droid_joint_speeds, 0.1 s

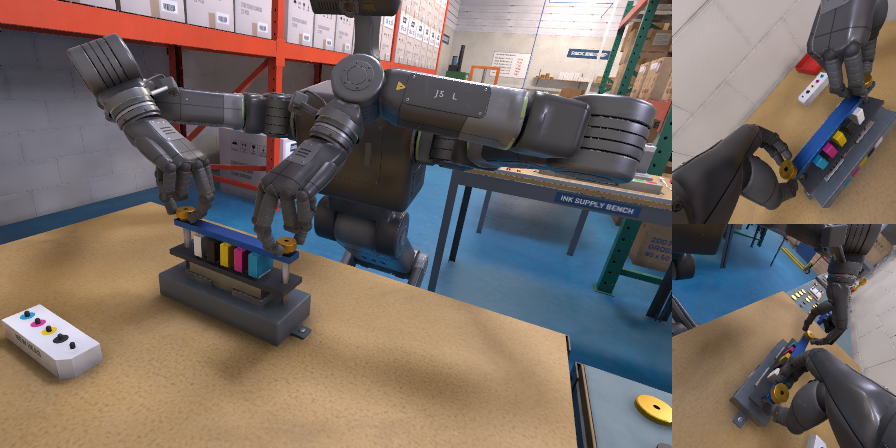R joints 103 41 -78 93 119 -78 -45, 486 -105 941, 0 -1 -100, -14 99 -1, 28, tips 13 25 124, 25 68 126, 6 68 125, -10 43 56, -22 42 51. L joints 115 40 -88 119 72 -78 64, 487 84 942, 0 1 -100, -95 30 1, 27, tips 15 -25 124, 24 -68 125, 6 -67 125, -10 -42 56, -22 -42 51. Torso joints 174. Base. Camera 884 333 1161, -84 -38 -38, -44 89 9

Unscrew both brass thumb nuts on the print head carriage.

[0.46, 0.31, -0.55, 0.72, -0.86, 0.75, 2.17, 0.69, 0.000, 0.000, 0.000, 0.000, 0.000, 0.000, 0.000, 0.000, 0.000, 0.001, -0.006, 0.010, 0.000, 0.000, 0.000, -0.26, 0.18, 0.20, -0.43, 1.06, 0.59, -2.45, 0.70, 0.000, 0.000, 0.000, 0.000, 0.000, 0.000, 0.000, -0.013, 0.000, 0.001, 0.016, 0.015, -0.004, 0.010, 0.012, 0.003, 0.000, 0.000, 0.00]
